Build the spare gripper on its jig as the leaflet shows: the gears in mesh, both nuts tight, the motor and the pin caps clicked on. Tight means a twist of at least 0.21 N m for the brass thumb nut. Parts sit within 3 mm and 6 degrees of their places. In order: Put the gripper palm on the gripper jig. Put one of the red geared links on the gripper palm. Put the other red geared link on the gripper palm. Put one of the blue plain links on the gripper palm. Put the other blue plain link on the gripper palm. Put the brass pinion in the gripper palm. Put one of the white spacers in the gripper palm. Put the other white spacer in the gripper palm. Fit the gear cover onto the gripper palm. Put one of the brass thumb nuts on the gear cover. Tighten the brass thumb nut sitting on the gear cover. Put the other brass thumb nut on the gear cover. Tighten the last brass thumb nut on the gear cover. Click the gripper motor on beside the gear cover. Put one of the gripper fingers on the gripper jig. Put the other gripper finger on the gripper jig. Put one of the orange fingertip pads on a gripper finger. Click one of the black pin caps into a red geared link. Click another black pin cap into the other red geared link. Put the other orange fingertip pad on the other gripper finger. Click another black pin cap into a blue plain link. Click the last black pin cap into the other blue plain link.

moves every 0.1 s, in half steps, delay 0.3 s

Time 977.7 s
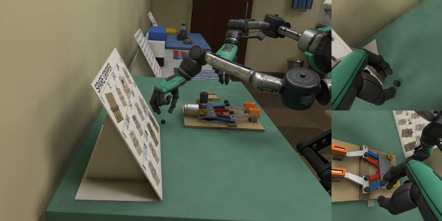C520 R563578559500600500449500414020t516530624i524564625m506565625r490540566l478539560e627533646 L504599519500600500599500517025t515473624i524433625m506433625r490460566l479461560e598561474

L500520500
L500506500
hold
hold
Lt500496500i500505500m500505500
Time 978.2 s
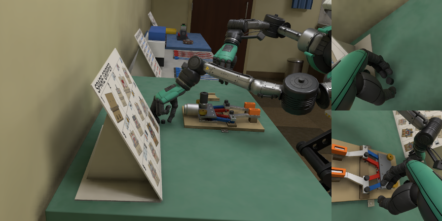C520 R563578559500600500449500414020t516530624i524564625m506565625r490540566l478539560e626533646 L504607519500600500598500517025t515473624i524433625m506433625r490460566l479461560e599564475

hold
Lt500496500i500506500m500505500
Lt500496500i500506500m500505500
Li500506500m500505500
Lt500496500i500506500m500505500
Lt500496500i500506500m500505500
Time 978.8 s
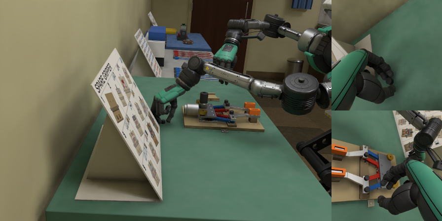C520 R563578559500600500449500414020t516530624i524564625m506565625r490540566l478539560e627533646 L504607519500600500598500517016t515469624i524439626m506438625r490460566l479461560e599564475

Lt500501500i500506500m500501500
Lt500496499i499503499m500502499r500500499l500500499
Lt501490497i499503498m500504498r500500497l500500498
Lt501487496m500505497l501500497
Lt501490497m499504498r500500497
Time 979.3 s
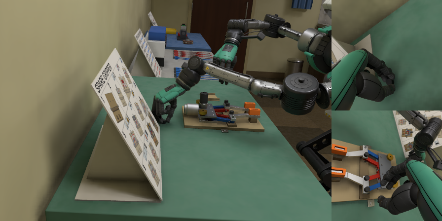C520 R563578559500600500449500414020t516530624i524564625m506565625r490540566l478539560e627533646 L504607519500600500598500517009t515468625i524446626m506443626r490460566l479461560e599564475

Li499504499m499506498r500500497l501499497
Lr500500497
Lm500507497r500500497l500500498
Lr500500497l500500498
L502496499
